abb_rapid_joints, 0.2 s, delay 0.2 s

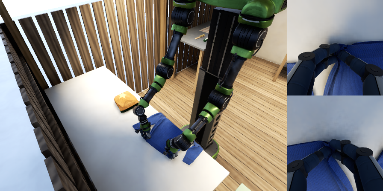R joints -10 24 41 44 -64 76, 562 -66 17, 5 -1 -100, 5 -100 1, 0, tips 0 -15 144, 12 0 145, -12 0 146. L joints 2 12 58 41 -72 77, 522 170 17, 4 2 -100, 6 -100 -1, 0, tips 0 13 144, 12 -1 147, -12 -2 145. Torso joints 827. Base. Camera 1004 590 1134, -43 -62 -66, -79 61 -5
T_ROB_R: MoveAbsJ [-10.4,23.9,40.9,44.0,-63.9,76.2], vmax, fine, tool0;
T_ROB_R: g_MoveTo 0.0;
T_ROB_R: Set_thumb [0.0,-14.9,144.1];
T_ROB_R: Set_index [11.5,-0.5,144.8];
T_ROB_R: Set_middle [-11.5,-0.5,146.2];
T_ROB_L: MoveAbsJ [2.1,12.5,58.1,41.4,-72.4,77.0], vmax, fine, tool0;
T_ROB_L: g_MoveTo 0.0;
T_ROB_L: Set_thumb [0.0,12.9,144.1];
T_ROB_L: Set_index [11.5,-0.9,146.7];
T_ROB_L: Set_middle [-11.5,-1.5,145.4];
Set_torso [827.4];
Set_base [0.0,0.0,0.0];

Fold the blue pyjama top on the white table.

T_ROB_R: MoveAbsJ [-10.5,19.3,49.6,44.2,-62.5,76.1], vmax, fine, tool0;
T_ROB_R: Set_thumb [0.0,6.4,133.9];
T_ROB_R: Set_index [11.5,-13.7,137.3];
T_ROB_R: Set_middle [-11.5,-17.2,136.8];
T_ROB_L: MoveAbsJ [2.2,11.0,61.7,42.2,-71.3,74.8], vmax, fine, tool0;
T_ROB_L: Set_thumb [0.0,-8.9,133.2];
T_ROB_L: Set_index [11.5,18.4,135.4];
T_ROB_L: Set_middle [-11.5,14.2,136.3];
Set_base [0.1,0.0,0.0];
